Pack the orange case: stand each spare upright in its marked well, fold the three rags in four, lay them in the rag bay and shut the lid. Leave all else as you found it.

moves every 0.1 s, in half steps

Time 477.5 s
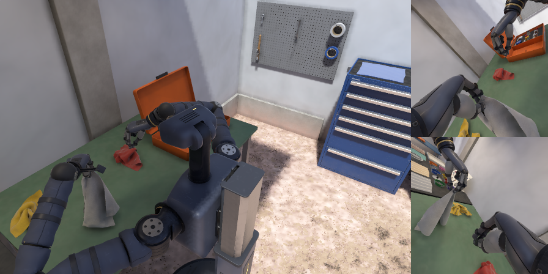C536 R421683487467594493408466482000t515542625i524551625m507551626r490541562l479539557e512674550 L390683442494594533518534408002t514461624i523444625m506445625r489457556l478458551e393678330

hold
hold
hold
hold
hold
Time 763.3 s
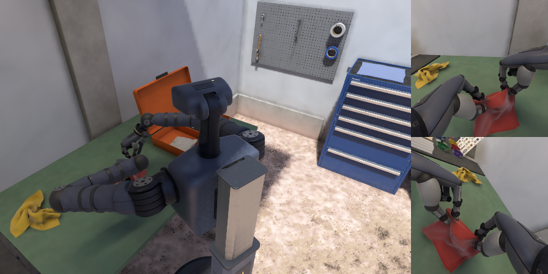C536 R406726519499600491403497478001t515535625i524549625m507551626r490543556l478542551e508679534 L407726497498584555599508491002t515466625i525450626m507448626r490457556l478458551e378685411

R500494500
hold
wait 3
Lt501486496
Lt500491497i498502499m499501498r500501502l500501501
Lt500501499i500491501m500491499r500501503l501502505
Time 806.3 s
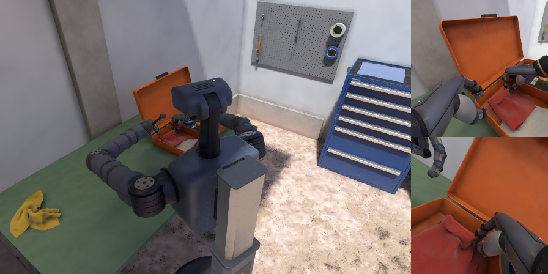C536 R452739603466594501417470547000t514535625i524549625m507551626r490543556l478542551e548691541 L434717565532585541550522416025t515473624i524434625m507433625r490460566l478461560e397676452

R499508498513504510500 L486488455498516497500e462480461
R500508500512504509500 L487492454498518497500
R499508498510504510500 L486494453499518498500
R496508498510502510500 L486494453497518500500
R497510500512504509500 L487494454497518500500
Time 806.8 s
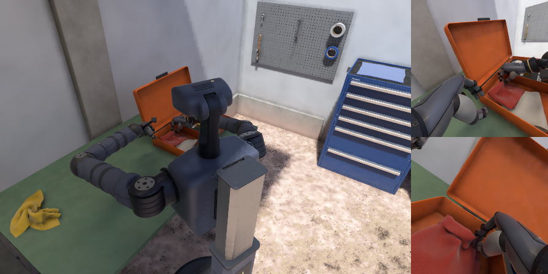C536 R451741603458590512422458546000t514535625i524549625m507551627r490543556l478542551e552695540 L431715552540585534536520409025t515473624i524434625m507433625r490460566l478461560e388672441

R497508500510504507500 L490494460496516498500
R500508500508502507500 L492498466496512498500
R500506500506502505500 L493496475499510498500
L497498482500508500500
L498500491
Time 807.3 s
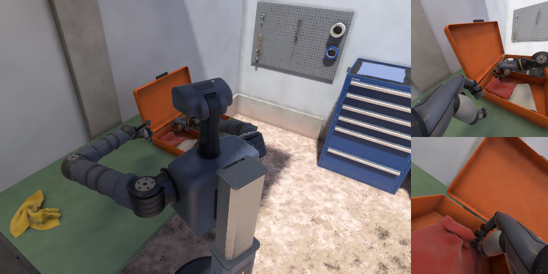C536 R451742603455587518425452545000t514535625i524549625m507552627r490543556l478542551e554697539 L429714545543585529527518406025t515473624i524434625m507433625r490460566l478461560e384669434

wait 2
R500502500
hold
Rt502509497i499499499m499498497r500499502l500499501
Rt501500499i501511502m499507499r500498505l501499503
Rt501494500i501515501m500512499r500496507l501497506
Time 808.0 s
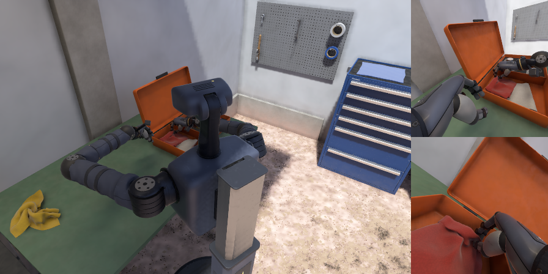C536 R451743603455587518425452545005t515536624i524555626m506556626r490541559l479541553e554698539 L429714545543585529527518406025t515473624i524434625m507433625r490460566l478461560e383669434

Rt500491500i500518501m500512499r500498507l501498507
R502498499t500493500i499508499
Rt500497500i499502499m500503500r500500502l500500502
Rr500500501l500500501
Rm500499500
hold
R500498500
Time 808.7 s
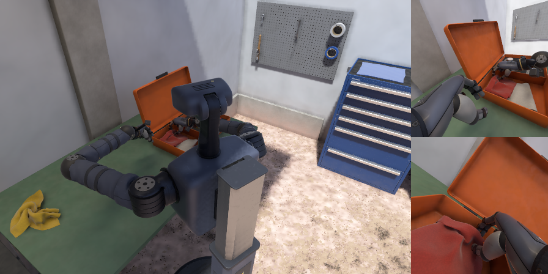C536 R451743603455587518425452545023t515528625i524566626m506565625r490540566l479539559e554698538 L429714545543585529527518406025t515473624i524434625m507433625r490460566l478461560e383669434

hold
R502498499
R502498499
R502498499
R502498499
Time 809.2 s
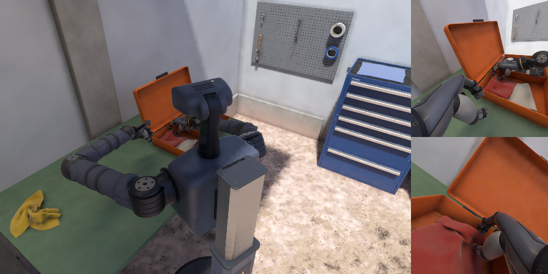C536 R452742603455587518425452545023t515528625i524566626m506565625r490540566l479539560e555697539 L429714545543585529527518406025t515473624i524434625m507433625r490460566l478461560e383669434

R502498499
hold
hold
R499492498 L495498491498498501500t500504500i500496500m500496500
R500482497499500498500 L491498482t500505500i500495500m500495500
R502466496498500497500e509468511 L484498469498496504500
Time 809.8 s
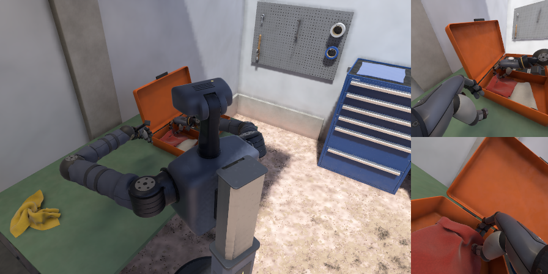C536 R452741603455588517425452545023t515528625i524566626m506565625r490540566l479539560e555696539 L428714543543586529528517406031t515476624i524430625m507430625r490460566l478461560e383668432

R502456496499500496500e511458514 L481500459498496507500i500498500
R501450492498498494500 L475498451497494510500
R499450483497498492500 L473500445497490512500
R498452474498498494500 L472498444497488515500e482490451
R496458465498498494500 L472498441498486517500e486488455
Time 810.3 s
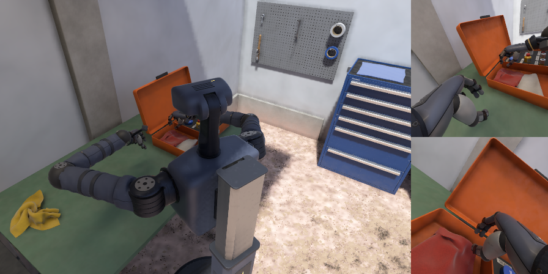C536 R452728599460590515422457545023t515528625i524566626m506565625r490540566l479539560e559686542 L421714530532590529534518408035t515478624i524428625m507428625r490460566l478461560e378667421

R496462462498496491500 L473498442497484520500
R495464458498496491500 L473500442497484520500
R494462459500496493500 L473498442497484520500
R494466456500496493500 L473500442496484518500
R493468452498494494500e508478501 L473500445496486518500
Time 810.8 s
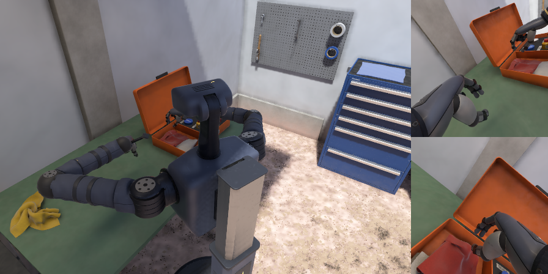C536 R451719588466593514418463543023t515528625i524566626m506565625r490540566l479539560e562681543 L413714514511594531544524413035t515478624i524428625m507428625r490460566l478461560e375666409

R491474446498496494500 L474500447498488517500
R491480442501496494500 L476500453497492515500
R491486436 L479502456495496514500
R491490436500498497500 L478500459497498512500
R491492436499498496500 L480500460499498511500
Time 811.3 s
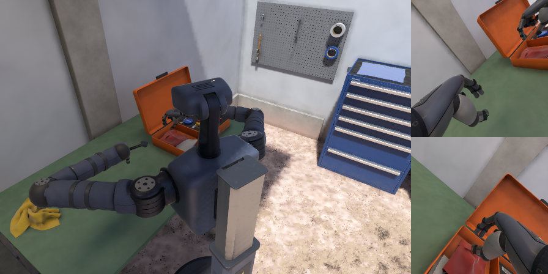C536 R449714573469594513415466541023t515528625i524566626m506565625r490540566l479539560e564679543 L406714502496596529546528416035t515478624i524428625m507428625r490460566l478461560e374666399

R492492440500496497500 L480500465499498511500
R491492446500496497500 L483500468497498510500
R493494455500498497500 L486502473496498508500
R495494464 L489500479498498507500
R498498474 L491500485499498506500
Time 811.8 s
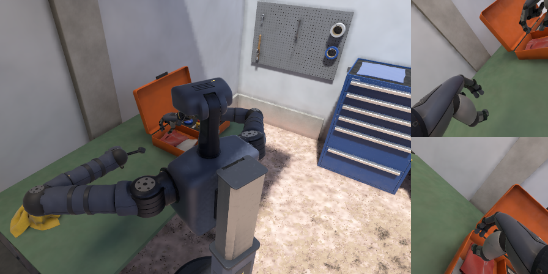C536 R447712559471595513413468539023t515528625i524566626m506565625r490540566l479539560e563680543 L401714493487595527545530416035t515478624i524428625m507428625r490460566l478461560e374666391

R498498484 L494500489
R498500491
R500500497 L499500498
hold
hold
hold
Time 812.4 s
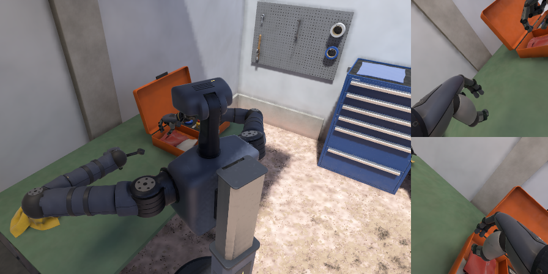C536 R447712557471595513413468539023t515528625i524566626m506565625r490540566l479539560e562680543 L400714492486595527545531416035t515478624i524428625m507428625r490460566l478461560e375666390

B500500506
B500500518
R497500500502498499500 L499500498 B500500533
B500500545
B500500556
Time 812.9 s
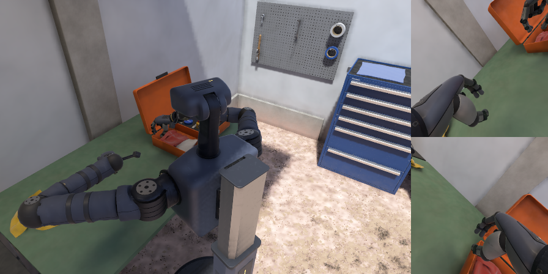C536 R435712551470595510410468530023t515528625i524566626m506565625r490540566l479539560e551680547 L394714482483595526552531420035t515478624i524428625m507428625r490460566l478461560e377666378

R498498497 B500500564
L500500497 B500500571
Le500492500 B500500575
B500500577
B500500576
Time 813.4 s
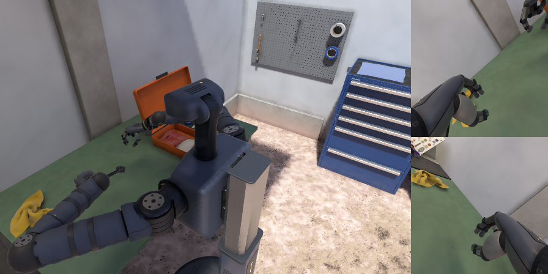C536 R402712526469595502405469506023t515528625i524566626m506565625r490540566l479539560e516680552 L381714449477595521571531437035t515478624i524428625m507428625r490460566l478461560e392665344

B500500573
B500500567
B500500559
B500500550
R501500502 L501500502498500501500 B500500539
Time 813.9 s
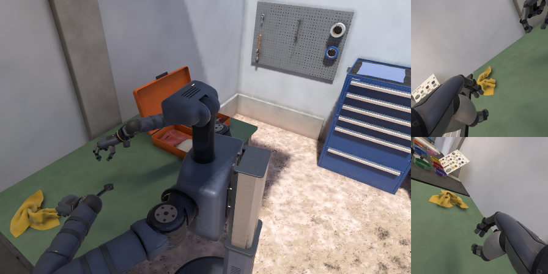C536 R379712496469595495407469483023t515528625i524566626m506565625r490540566l479539560e483680549 L377714416473595515584531455035t515478624i524428625m507428625r490460566l478461560e412665317

B500500526
R502500503 B500500513
R504500505 L501498504
hold
hold
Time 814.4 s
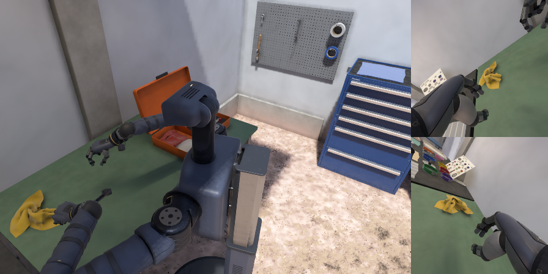C536 R376712490469595493408469479023t515528625i524566626m506565625r490540566l479539560e477680548 L377714410472595513586531459035t515478624i524428625m507428625r490460566l478461560e417665313

hold
hold
R501500502 L501500502 B500500501
R504500505 L501500504 B500500502
R504500505500502500500 L499500506500502500500 B500500504
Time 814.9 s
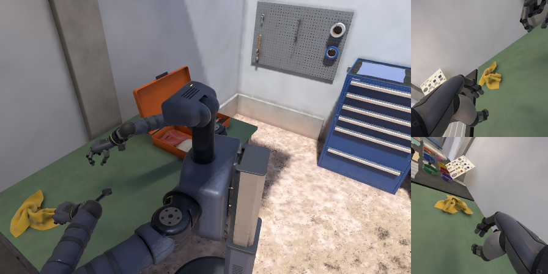C536 R376712490469595493408469478023t515528625i524566626m506565625r490540566l479539560e477680548 L377714410472595513586531459035t515478624i524428625m507428625r490460566l478461560e417665313

R504500505 L499500506 B500500506
R505500506 L499500506 B500500508
R505500509500502500500 L499500508500502500500 B500500510
R507500512 L500500513 B500500512
R509500515500504500500 L501500517500504500500 B500500513
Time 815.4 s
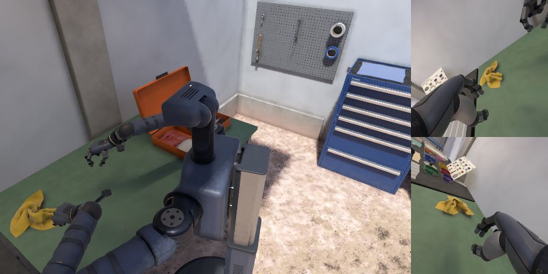C536 R375712488469595493408468477023t515528625i524566626m506565625r490540566l479539560e475680548 L377714408472595512587531460035t515478624i524428625m507428625r490460566l478461560e418665312

R510500520500504500500 L500498520500504500500 B500500514
R513500523500504500500 L500498523500506500500 B500500516
R515498526500506500500 L500500526500506500500 B500500517
R516498528500506500500 L498500527500506500500 B500500519
R517500532500506500500 L498500530500506500500 B500500520
